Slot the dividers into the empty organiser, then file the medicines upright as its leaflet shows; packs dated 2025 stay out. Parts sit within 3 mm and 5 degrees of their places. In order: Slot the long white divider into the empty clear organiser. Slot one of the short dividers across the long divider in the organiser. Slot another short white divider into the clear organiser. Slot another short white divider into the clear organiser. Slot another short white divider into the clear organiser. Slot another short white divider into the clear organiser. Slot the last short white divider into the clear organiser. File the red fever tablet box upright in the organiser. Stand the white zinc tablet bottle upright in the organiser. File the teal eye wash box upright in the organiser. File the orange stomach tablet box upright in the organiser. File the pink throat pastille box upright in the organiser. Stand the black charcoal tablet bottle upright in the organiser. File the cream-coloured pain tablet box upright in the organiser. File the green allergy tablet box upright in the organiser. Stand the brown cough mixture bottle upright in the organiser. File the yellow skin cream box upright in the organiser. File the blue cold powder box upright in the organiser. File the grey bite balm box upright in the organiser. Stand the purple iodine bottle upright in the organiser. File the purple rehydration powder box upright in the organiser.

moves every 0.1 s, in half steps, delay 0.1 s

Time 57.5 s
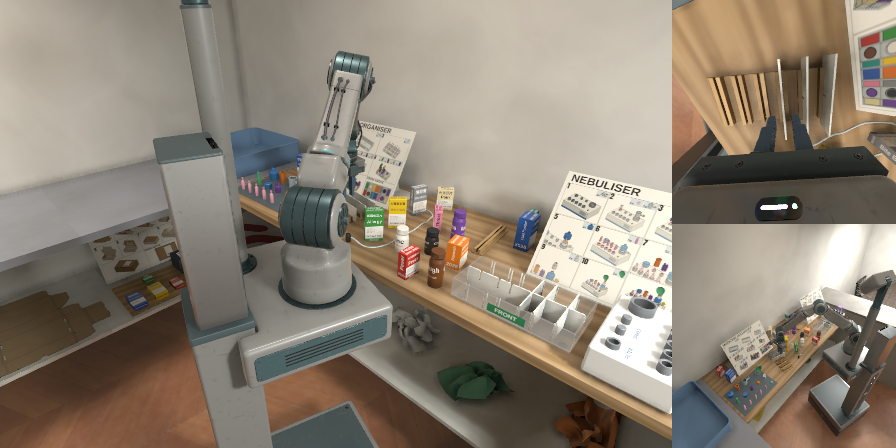C527 R507640571500600500586500551022e507531499

R503526492
R505542491
R503552494
R502546496
R500530500
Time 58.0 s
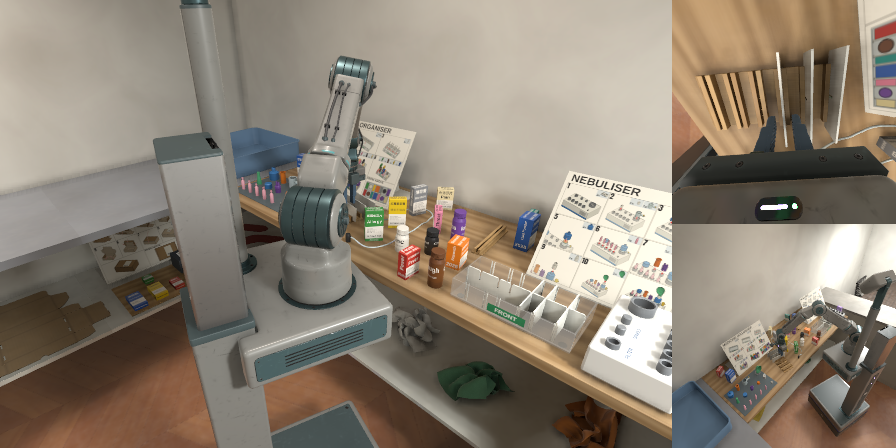C527 R508648570500600500586500551022e508534501

R500514500
R500506500
hold
hold
R500500500500500500478
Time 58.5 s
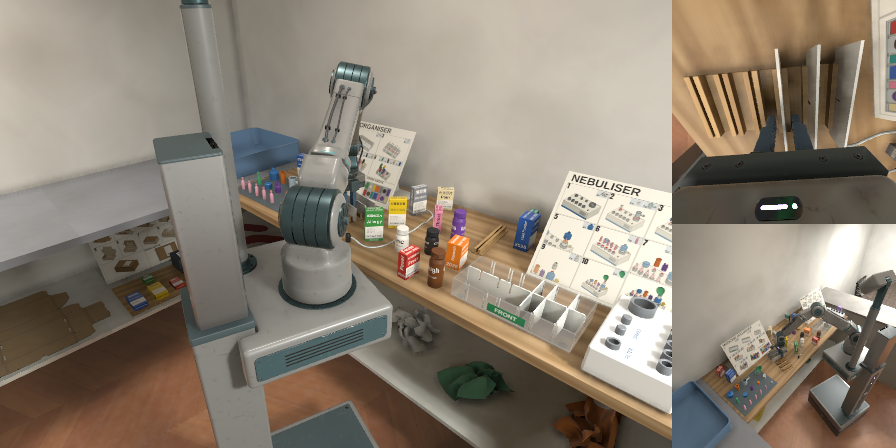C527 R508653570500600500586500551022e508537503

hold
hold
hold
R500496500
R500484500
R500468500500502500500
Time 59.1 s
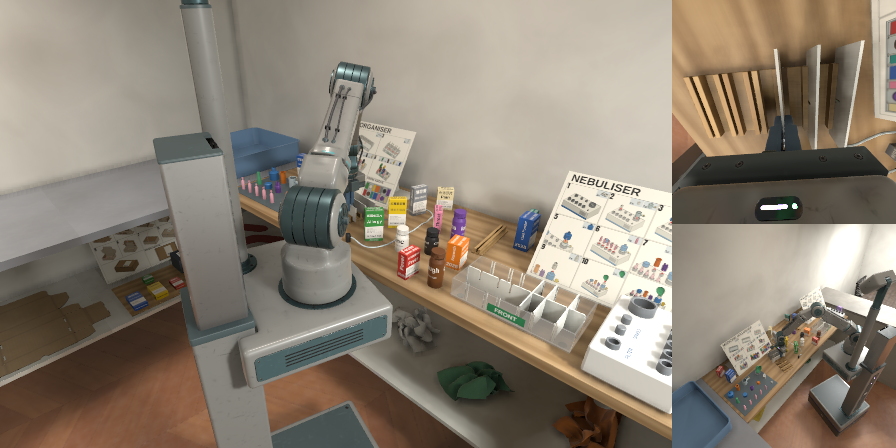C527 R508653570500600500586500551002e508537503

R502442498500506500500
R505418491500512500500
R514406478500516500500
R526410463500520502500
R542426445500524502500
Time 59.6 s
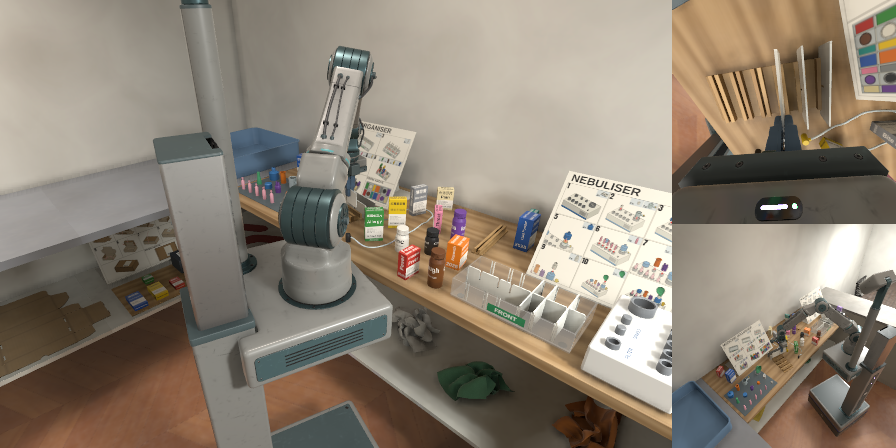C527 R509636568500600500590499544002e508526496

R552444430498524500500
R557464421498524500500
R561478416500524500500
R565484414500524500500
R565486414498524500500
